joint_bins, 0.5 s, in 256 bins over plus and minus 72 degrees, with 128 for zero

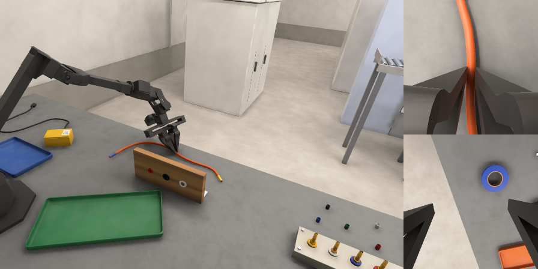R joints -27 2 93 -1 87 -23, 379 -640 197, -4 -1 -100, 8 100 -1, 66. L joints 11 40 74 31 65 73, 560 275 17, -2 -47 -88, -97 24 -11, 7. Camera -21 -209 532, 72 47 -51, 57 -82 7

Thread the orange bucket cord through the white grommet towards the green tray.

128 128 128 128 128 128 255 127 128 129 128 128 127 0
